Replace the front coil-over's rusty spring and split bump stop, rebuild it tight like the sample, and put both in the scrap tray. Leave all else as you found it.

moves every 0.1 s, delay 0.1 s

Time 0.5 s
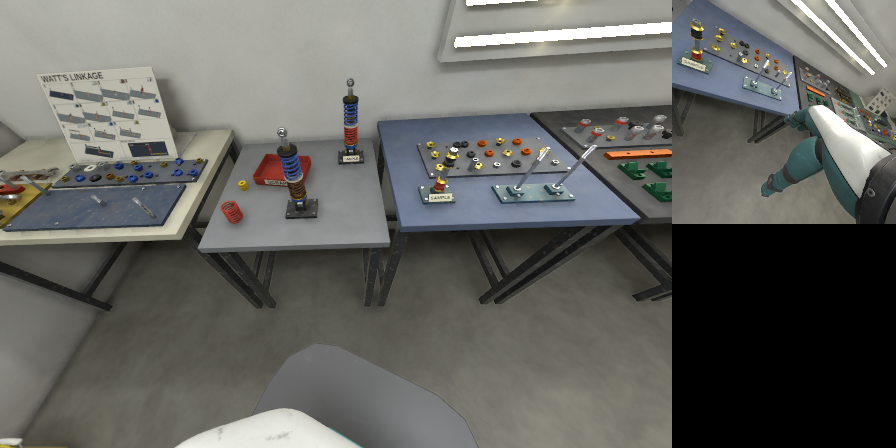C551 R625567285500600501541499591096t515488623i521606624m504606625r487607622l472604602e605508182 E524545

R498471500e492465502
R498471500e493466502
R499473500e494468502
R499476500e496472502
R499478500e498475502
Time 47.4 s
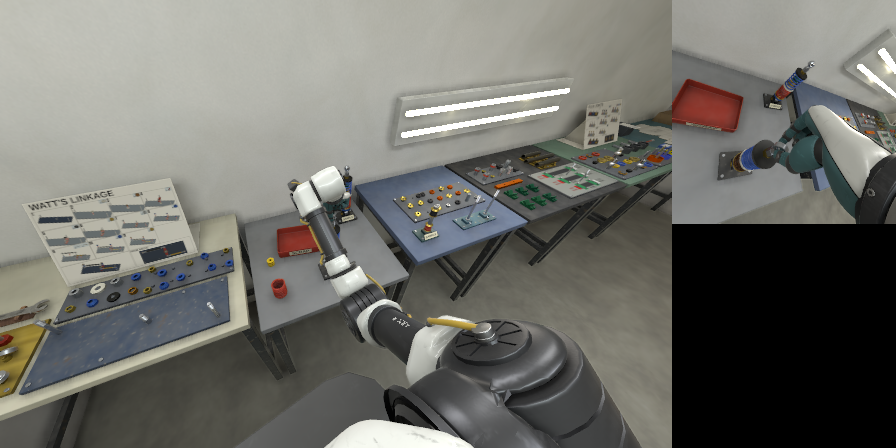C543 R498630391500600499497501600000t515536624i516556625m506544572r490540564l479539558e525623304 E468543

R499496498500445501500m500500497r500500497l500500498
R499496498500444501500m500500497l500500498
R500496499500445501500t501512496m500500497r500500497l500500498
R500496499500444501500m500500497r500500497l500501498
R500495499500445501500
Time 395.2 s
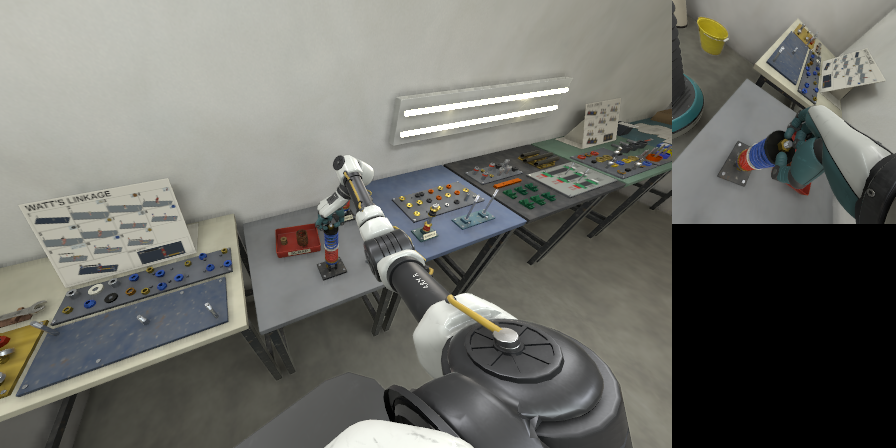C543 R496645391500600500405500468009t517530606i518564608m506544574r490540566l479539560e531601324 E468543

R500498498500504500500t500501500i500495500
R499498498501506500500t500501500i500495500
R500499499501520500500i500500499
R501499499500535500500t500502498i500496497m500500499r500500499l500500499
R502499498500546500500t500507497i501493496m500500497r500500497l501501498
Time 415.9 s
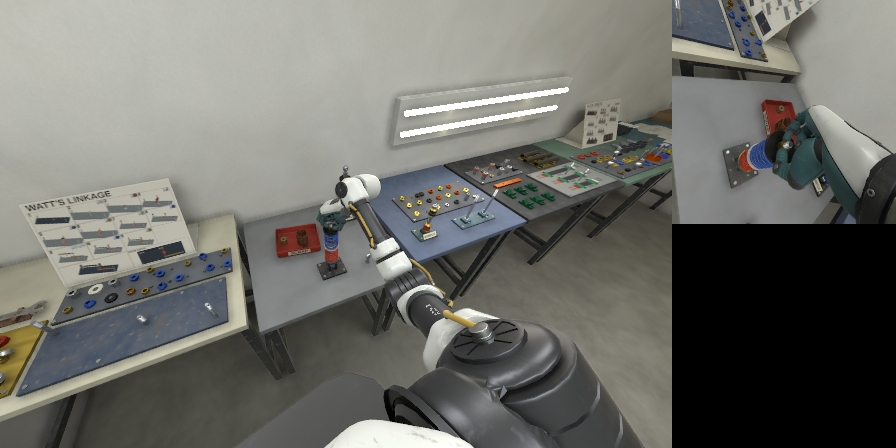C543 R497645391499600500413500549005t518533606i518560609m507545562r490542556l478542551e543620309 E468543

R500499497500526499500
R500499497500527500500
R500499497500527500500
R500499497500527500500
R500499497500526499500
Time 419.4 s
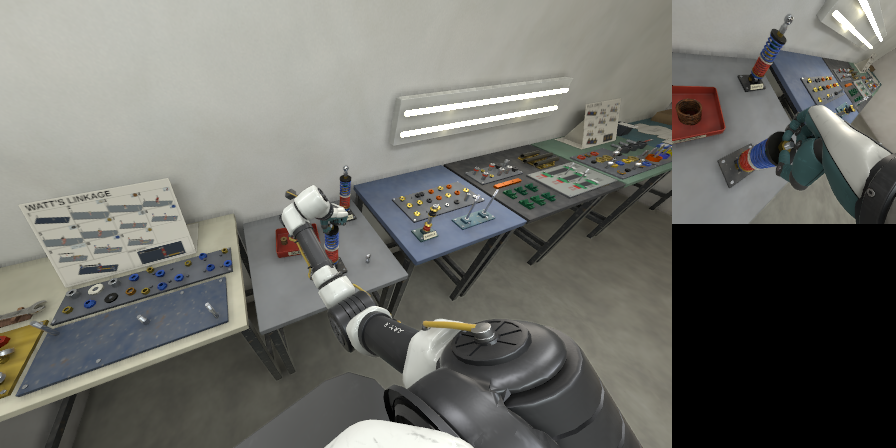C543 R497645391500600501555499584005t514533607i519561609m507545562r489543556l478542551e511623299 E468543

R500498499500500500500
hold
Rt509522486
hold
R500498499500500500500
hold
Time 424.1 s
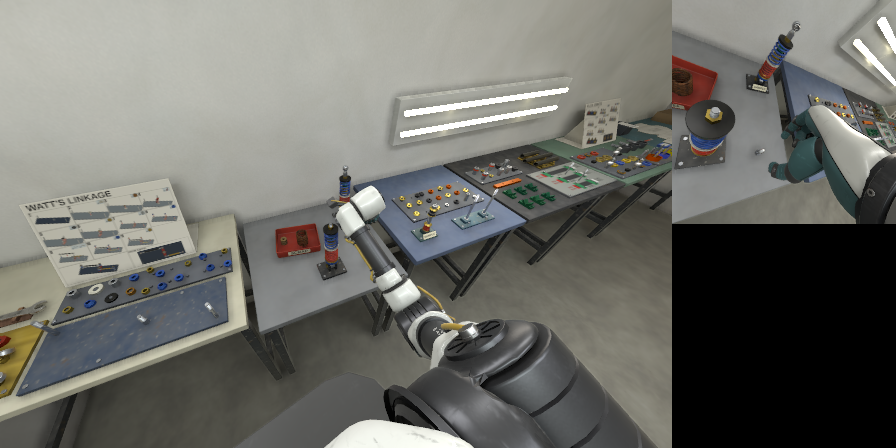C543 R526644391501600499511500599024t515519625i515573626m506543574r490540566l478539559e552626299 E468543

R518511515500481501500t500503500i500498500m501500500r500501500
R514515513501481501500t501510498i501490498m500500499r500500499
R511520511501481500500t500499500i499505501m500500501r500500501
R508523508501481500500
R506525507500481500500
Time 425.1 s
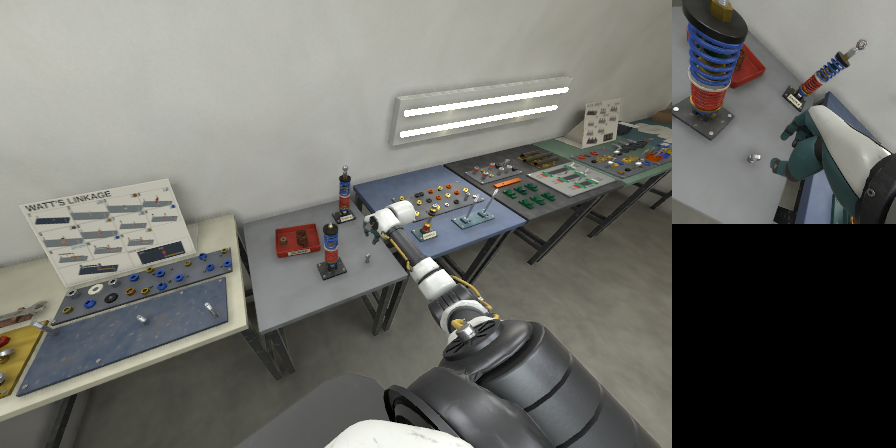C543 R535669400500600500447501585020t515522624i515571626m506543575r490540566l478539559e565619302 E468543

R501540501501484500500
R500533500501490499500
R499522499
R500510498500499500500
R500503498
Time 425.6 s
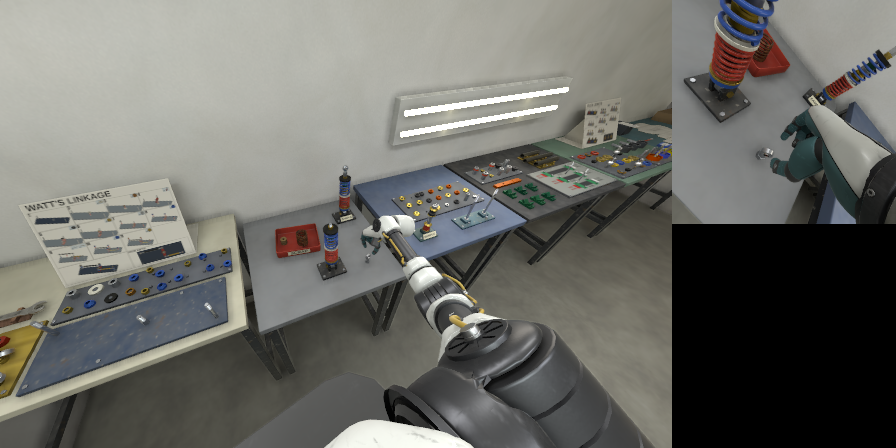C543 R536684400500600500435500576020t515522624i515571626m506543575r490540566l478539559e559619305 E468543

R500499499
hold
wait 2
R499503498500499500500t500506500i500494500
R499510498500498500500
R499517499500497500500i500494500
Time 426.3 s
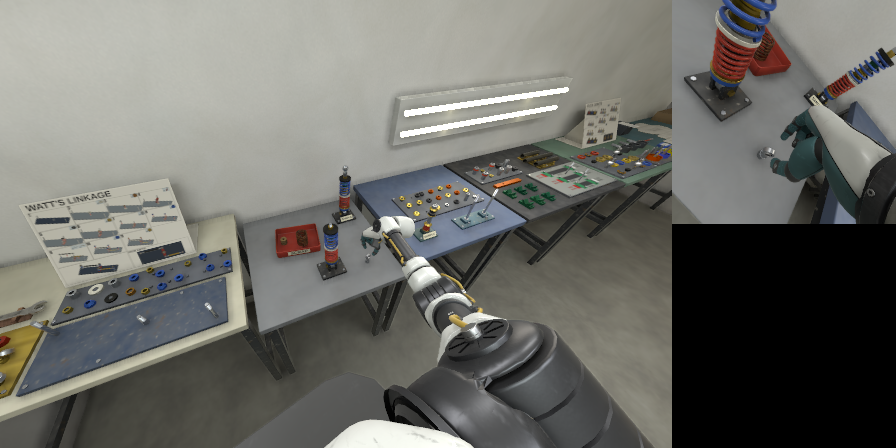C543 R536686401500600500434500575017t515524624i515569626m506543575r490540566l478539559e557619306 E468543

R499520499501496500500t500505500i501493500
R499518499t500504500i501493500
R499512498500498500500t500504500i501493500
R500505498t499504500i500493500
Rt499504500i500494500
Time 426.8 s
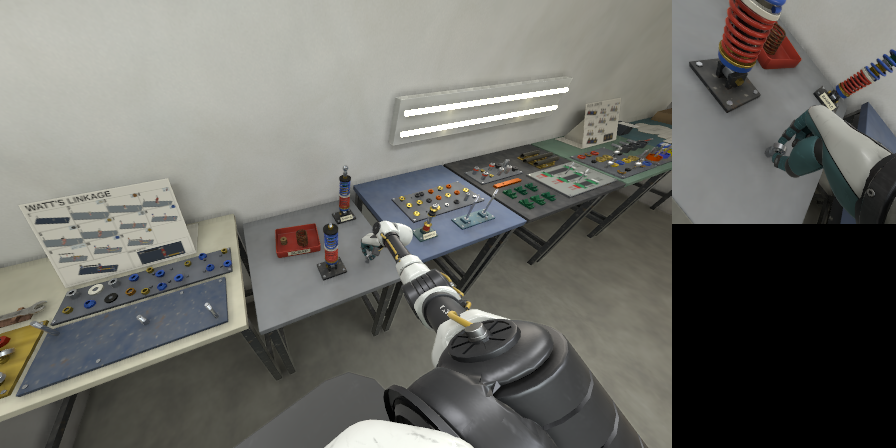C543 R536695401500600500431500572005t515531624i516559626m506543575r490540566l478539559e551617310 E468543

Rt500504500i500497500
Ri500500499
Rt501506498i502491497m500500499r500500499
Rt501507498i502489497m500500497r500500497l501500498
hold
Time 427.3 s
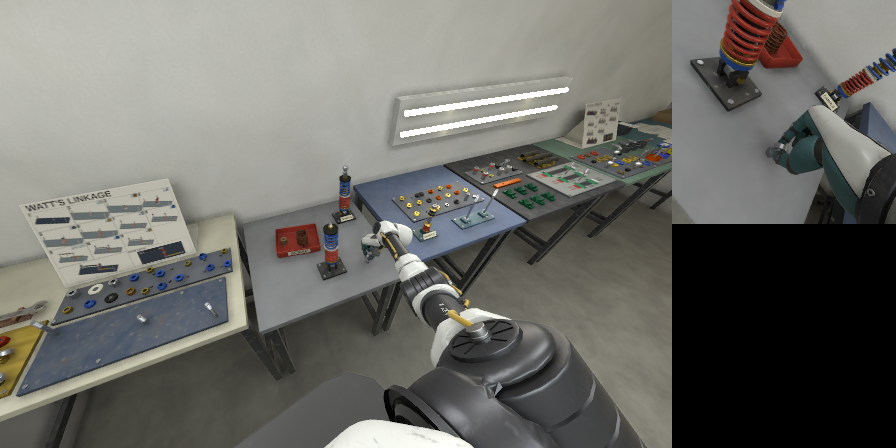C543 R536695401500600500430500572000t515535624i516555626m506543574r490540566l478539559e551617311 E468543

Rm500500497r500500497l501500497
Rt501508497i501492497m500500497r500501498l500501498
Rt501509497i501492497r500501498
Rt501511497i501491497m500500497r500501498l500501498
hold
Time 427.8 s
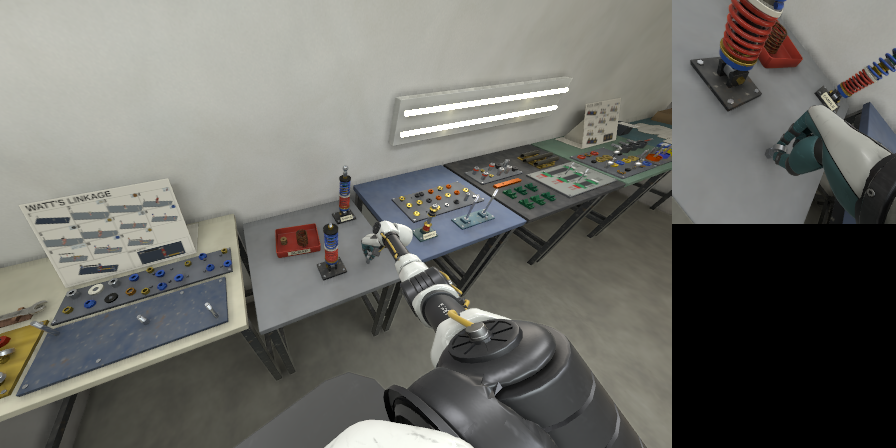C543 R536695401500600500430500572000t515534624i517553626m506543570r490541562l479540556e551617311 E468543

Ri502490496m500500498r500501498
R500494499t502512496i502489496m500501498r500501498l500500499
R499486499
R498473499501501500500t502516495i502486495m500501498r499501498l500500499
R497459498501502499500i502484494m500500498l500501499
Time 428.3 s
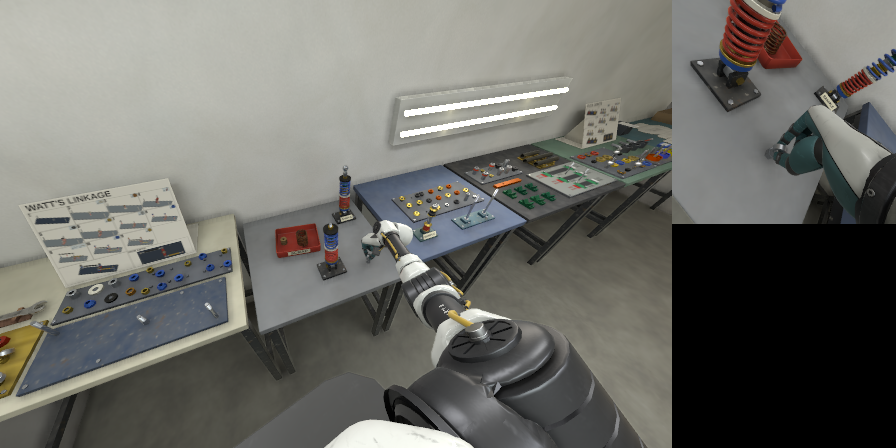C543 R536692401500600500431500572000t515535624i517553626m506544566r490542559l479540554e555618308 E468543

R495449496500504500500t503517494i503483493r500501498l500501498
R491443496500507500500
R486443495500508500500t503519494i503483493m500500498r500500498
R481443495500509500500
R477446494499510500500
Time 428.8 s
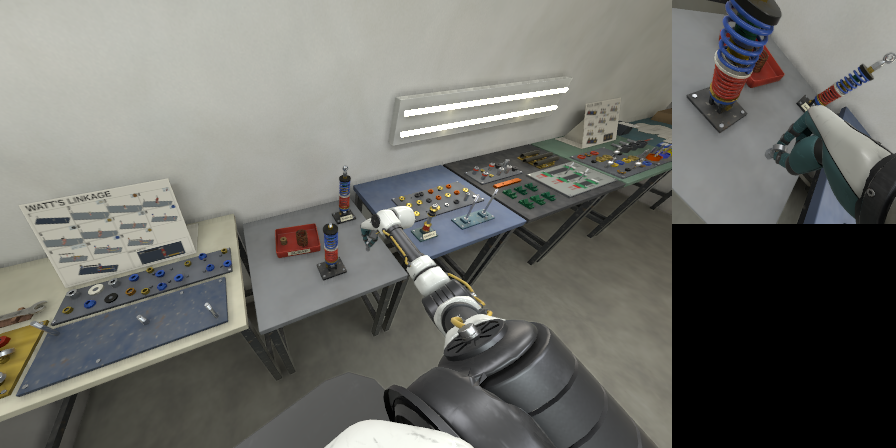C543 R531667399501600501438500578000t515535624i519552626m506544564r490543557l478541552e564619303 E468543

R473447494499510500500
R470450493500510500500
R467451493500511500500t505517493i500482492m500501500r500501499l500500499
R466453492500511500500
R465452492500510500500
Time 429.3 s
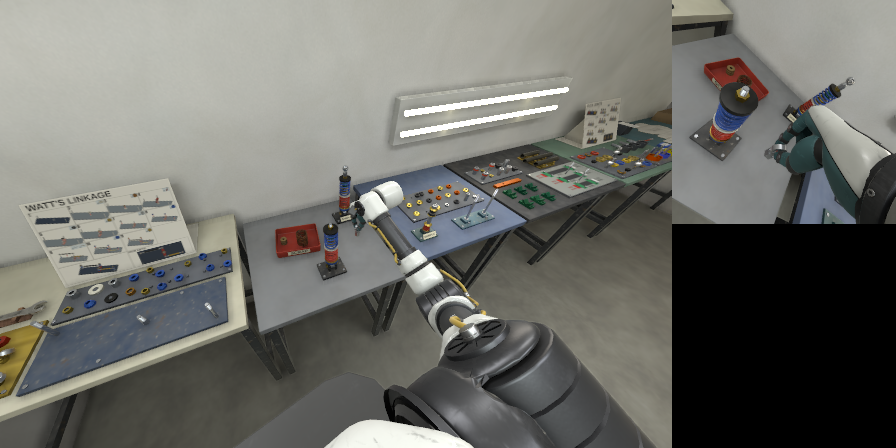C543 R517642396500600500453500589000t515535624i517553626m506545563r490543556l478541551e554621305 E468543

R466452491500509500500t504518494i503484494
R466453491500508500500
R467462491500507500500
R469480492500506500500i502483493
R477498493
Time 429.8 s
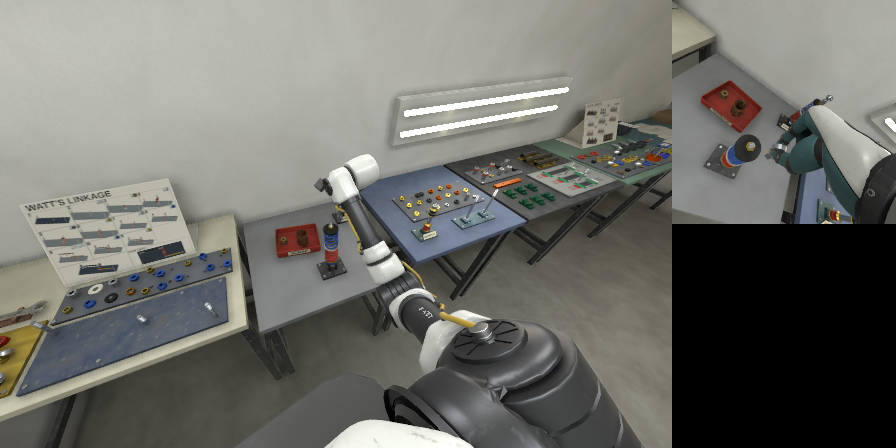C543 R501622393500600501467499594000t516535624i518553626m506545563r490543556l478541551e531620309 E468543

R487510496500502500500
R496511498
R500507499
hold
hold
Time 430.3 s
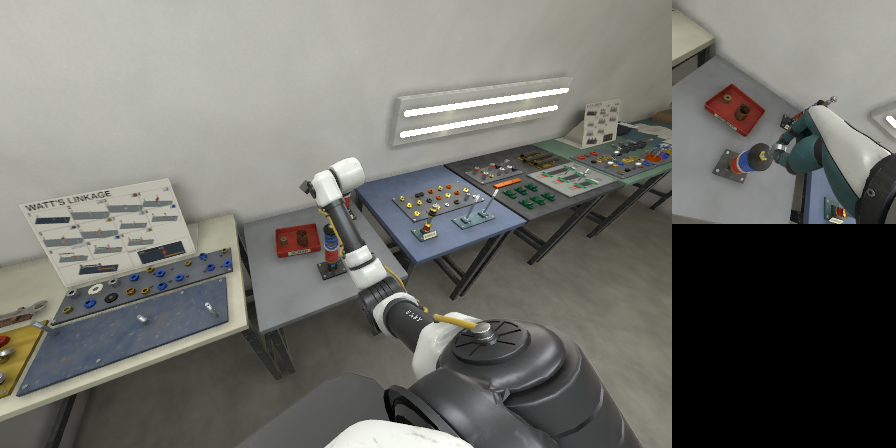C543 R496625392500600500470500595000t516535624i518552626m506545563r490543556l478541551e528621307 E468543

hold
R499498498
hold
hold
R500499499
R499501499t505518493
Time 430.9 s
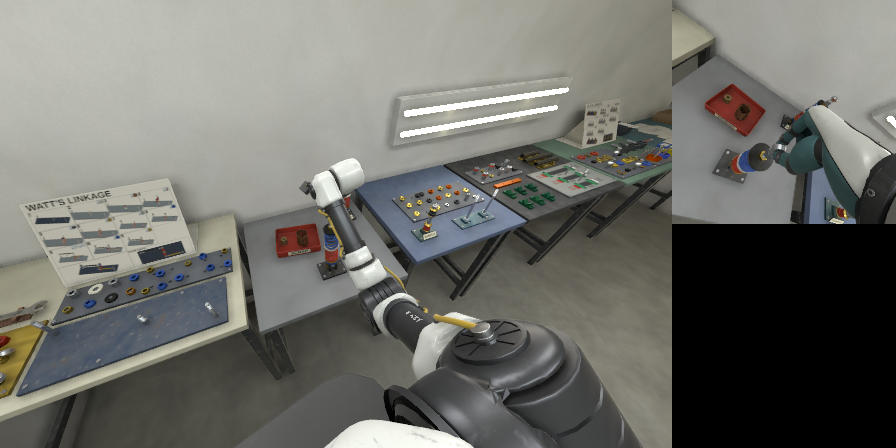C543 R496626392500600500470500595000t516535624i518552626m506545563r490543556l478541551e528621307 E468543

R499503499
R499504499
R500504499
R500503498
R500498499
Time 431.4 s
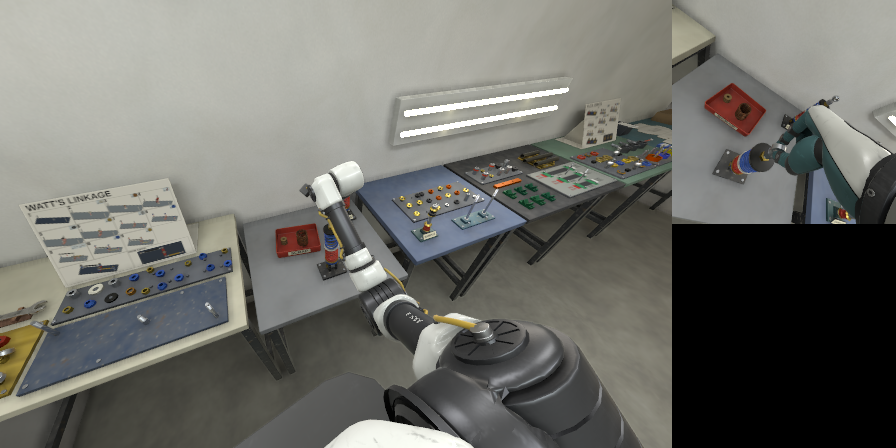C543 R496628392500600501470499595000t517535624i518552626m506545563r490543556l478541551e528622306 E468543

R500498499
hold
hold
hold
hold
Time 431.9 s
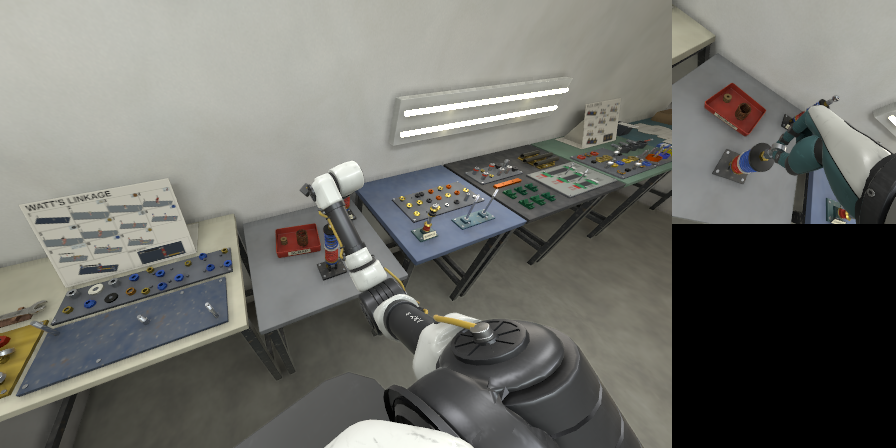C543 R496627392500600500470500595000t517535624i518552626m506545563r490543556l478541551e528622306 E468543

R499498498
R500496498
R500494498
R500493499
hold
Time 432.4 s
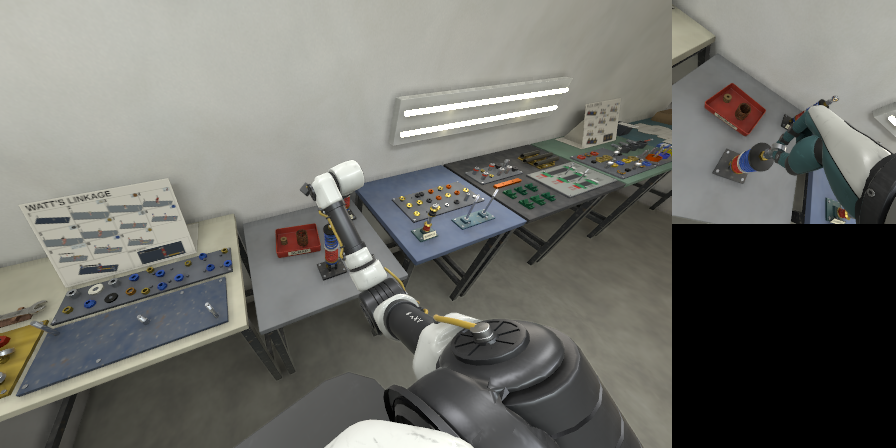C543 R496626392500600500470500595000t517535624i518552626m506545563r490543556l478541551e528621307 E468543

hold
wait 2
R500498498501500500500
R502498497503500502500
R502500497503500503500
R502501498502500502500
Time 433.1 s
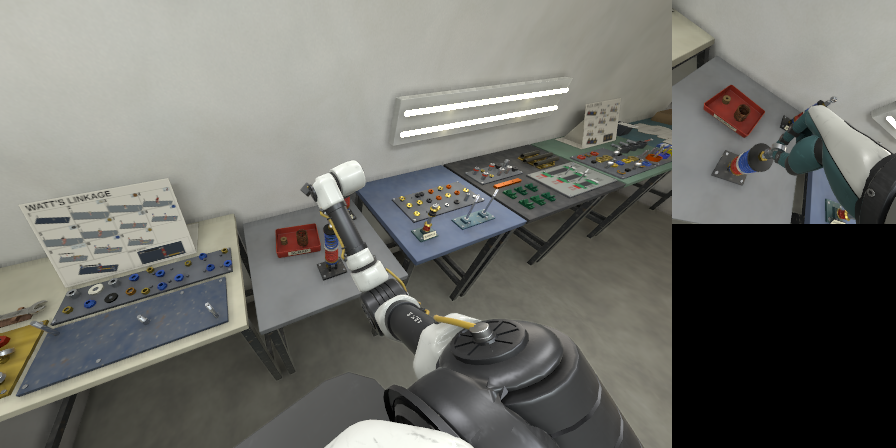C543 R497626392498600503469497595000t517535624i518552626m506545563r490543556l478541551e530623306 E468543

R500503499
R499504499
R499504499
R500504498
R500502498
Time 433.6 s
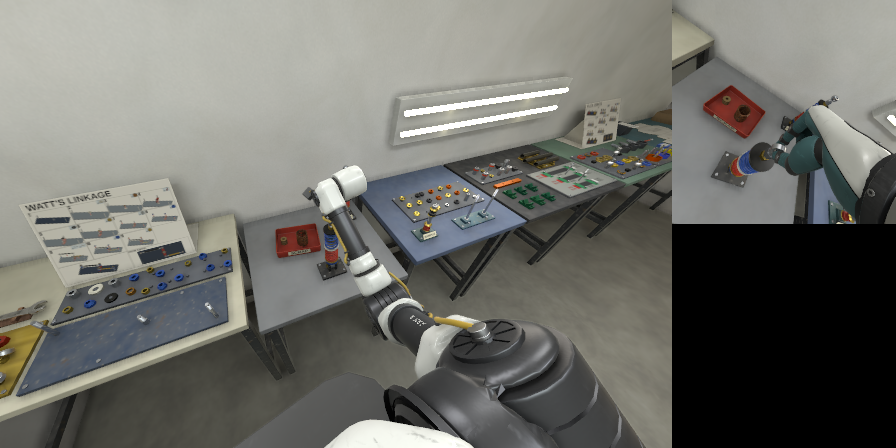C543 R497629392497600504470496595000t517534624i518552626m506545563r490543556l478541551e531624305 E468543

R500498499
hold
hold
hold
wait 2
R499498498500507499500
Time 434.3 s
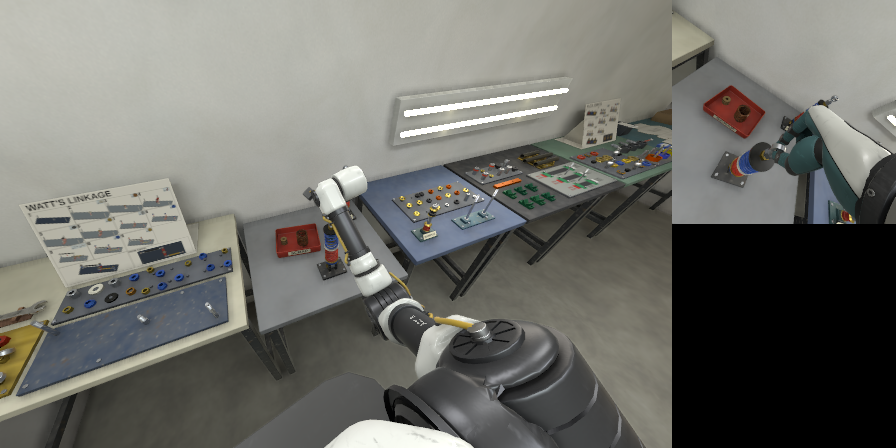C543 R497629392497600504470496595000t517534624i518552626m506545563r490543556l478541551e531624305 E468543

R499498498499514499500t503516495i501486495
R499498498498517499500i500487495
R498498498498518499500t503515496i500487495
R498498498498518499500t503515495i500488495
R499498497498520499500t503515495i502490496
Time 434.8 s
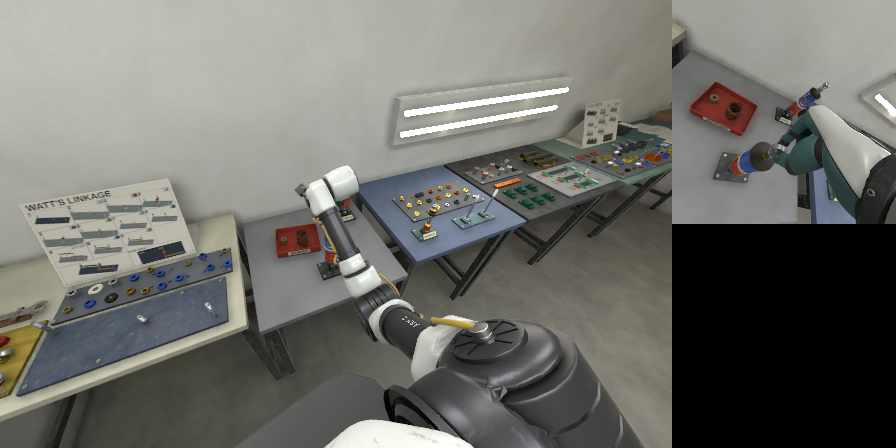C543 R497629392499600501494499600000t517533625i516552626m506545563r490543556l478541551e522623303 E468543

R499498497499532499500
R498498496499546499500
R497498496500553500500t503515496
R497498496500555500500
R496498496500556499500
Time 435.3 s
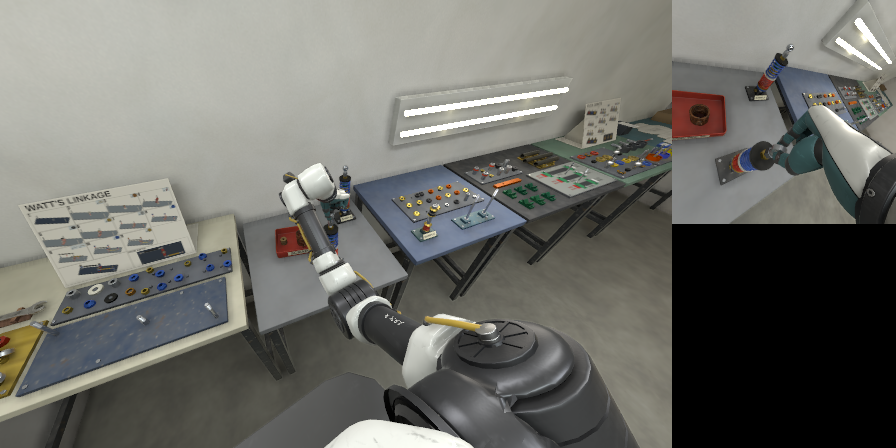C543 R497629391500600500558500582000t516534625i517552626m506545563r490543556l478541551e507616305 E468543

R496498496500553499500
R496497496501534499500
R496497497500514500500
hold
hold
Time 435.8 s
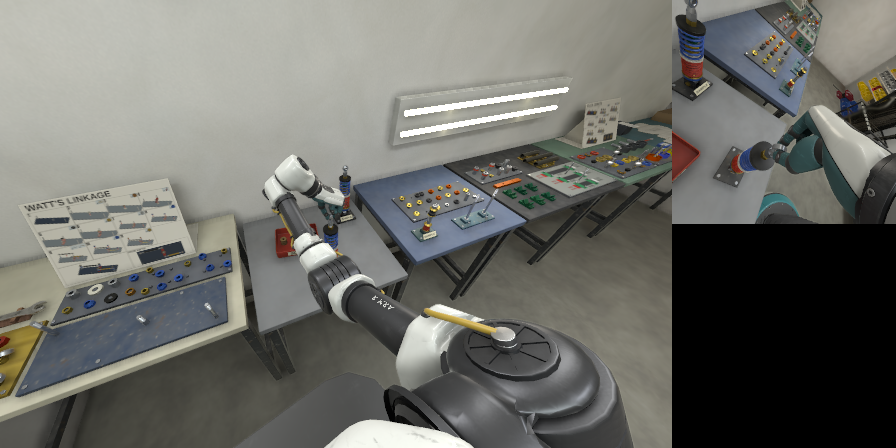C543 R497629390501600500594499535000t516535625i517554626m506545563r490543556l478541551e500606311 E468543

R499498498500500500500
hold
hold
hold
R500498498500500500500
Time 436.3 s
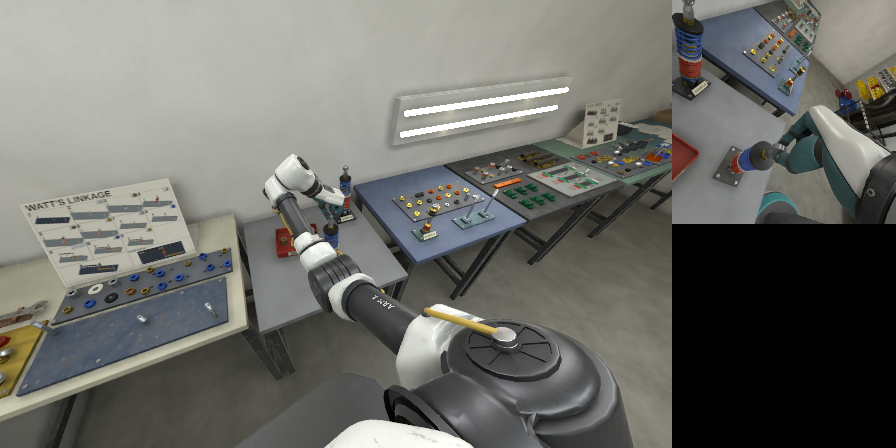C543 R497629390501600499594499534000t517535625i517553626m506545563r490543556l478541551e501606311 E468543

hold
hold
hold
hold
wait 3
Rt501514495
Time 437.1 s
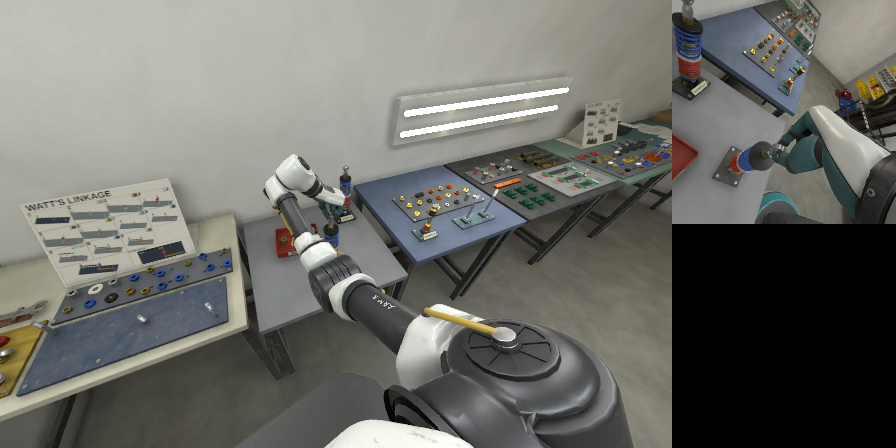C543 R498629390501600499594499534000t517534625i517553626m506545563r490543556l478541551e501606311 E468543

Rt501508497i501494498
R497498498500498501500t500501500i500499500
R495498498500496501500t500498500i499502501
R495498498501495501500t500496500i499504501
R497498498501486500500t500491500i499511500m500499502r500499502l500499501
R498499498500468500500t499489500i499518498m500499505r500498504l500499503
R499499499500452500500t498494500i499519496m500499504r500497505l501498506
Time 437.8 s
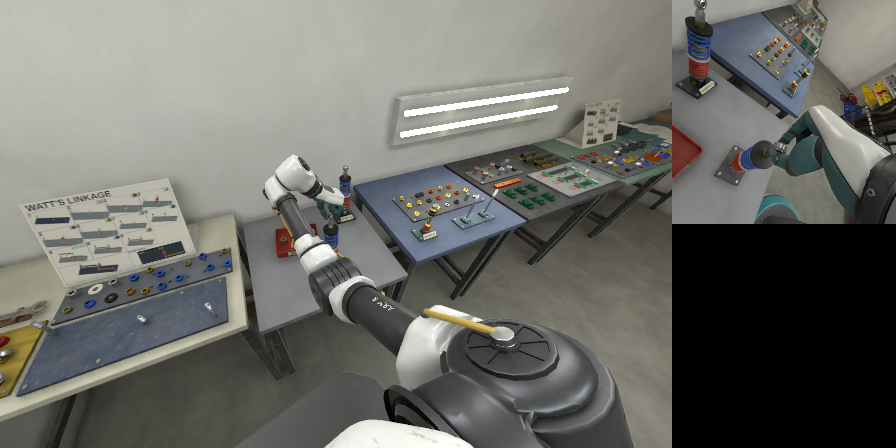C543 R497628390500600500588500548009t517528625i516560627m506545564r490543557l478541551e503611308 E468543

R501499499500445500500i499512497m500497505r500498506
R502498499500444500500i500501500m500500506r500500504l501500503
R501498498500444500500i500495502m500500506r500500504l500500502
R500498498501445500500r500500502l500500502
R499498499501445500500m500500502r500500502
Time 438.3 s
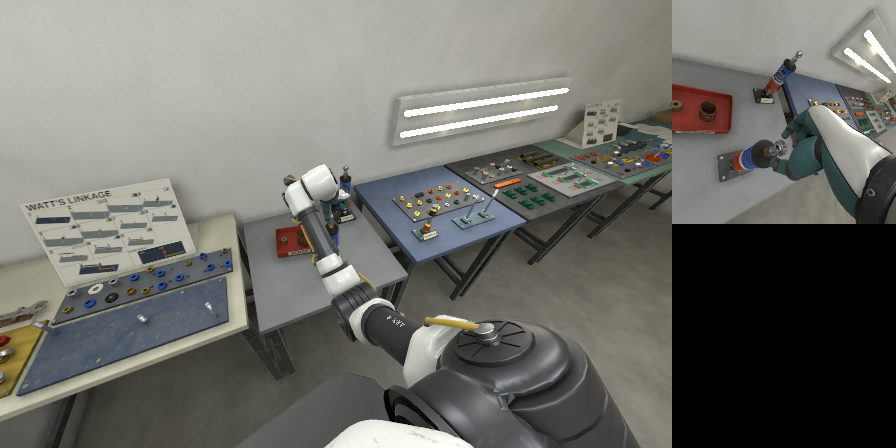C543 R497629391500600500513500599019t515524625i515572625m506543573r490540564l478540557e519623303 E468543

R499498499500444500500r500500502l501500502
R499498498500444500500
R500498498499445501500
R500498498499445501500
R501498499499445501500
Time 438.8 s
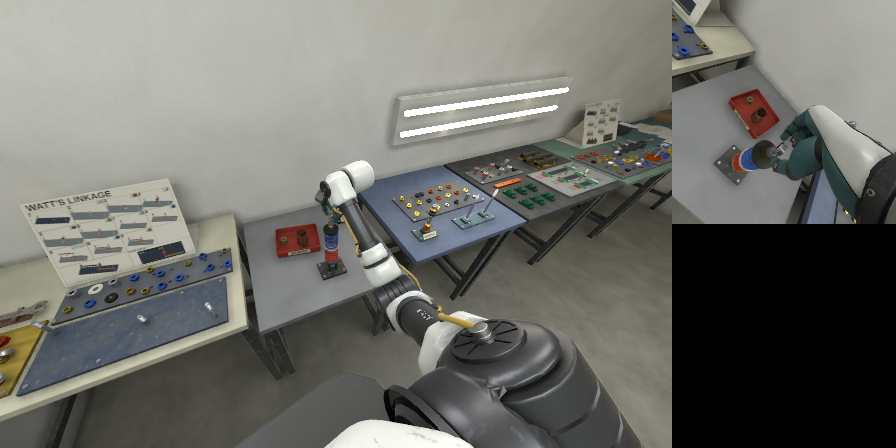C543 R496629390501600501426500567018t515524625i515570626m506543574r490540566l479539559e541617312 E468543

R500498499499445501500
R500498499499445501500
R500497499500448501500
R500497499500454501500
R499497498500472500500
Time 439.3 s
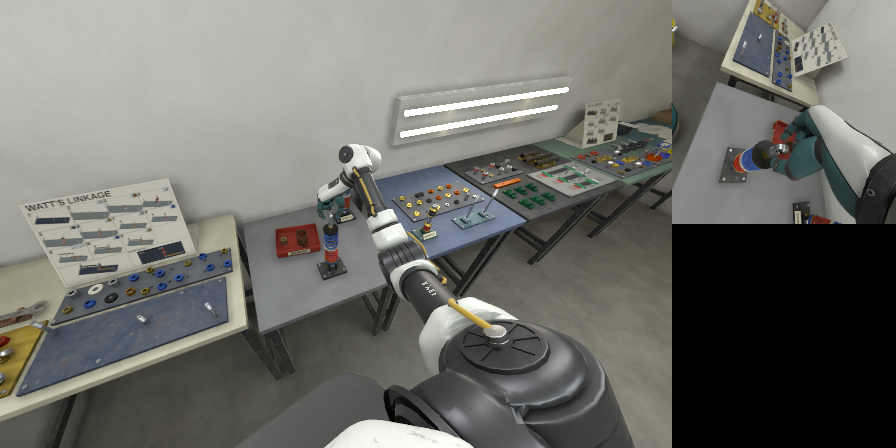C543 R496629390500600500402500481018t515524625i515570626m506543574r490540566l479539559e534600325 E468543

hold
hold
R501498498500500500500
hold
hold
